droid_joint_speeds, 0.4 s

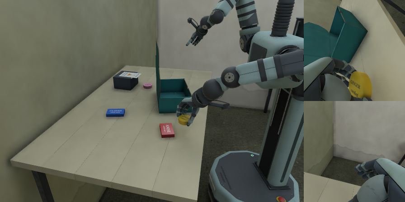R joints 170 14 24 134 75 -24 112, 384 -356 221, 55 -26 -80, -50 -86 -7, 81, tips 13 -10 103, 18 89 104, 3 90 105, -11 90 102. L joints 139 59 27 107 20 -23 -119, 509 269 59, 33 5 -94, -23 97 -3, 48, tips 13 -10 105, 18 -70 105, 4 -70 106, -11 -65 102. Torso joints 620. Base. Camera 657 1011 525, -2 -89 -45, -100 3 -2

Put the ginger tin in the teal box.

[0.00, 0.00, 0.00, 0.00, 0.00, 0.00, 0.00, 0.00, 0.000, 0.000, 0.000, 0.000, 0.000, 0.000, 0.000, 0.000, 0.000, 0.000, 0.000, 0.000, -0.02, -0.35, 0.38, 0.17, 0.06, 0.09, 0.49, 0.59, 0.000, 0.000, 0.000, 0.000, 0.000, 0.000, 0.000, 0.000, 0.000, 0.000, 0.000, 0.000, -0.001, 0.000, 0.000, 0.000]
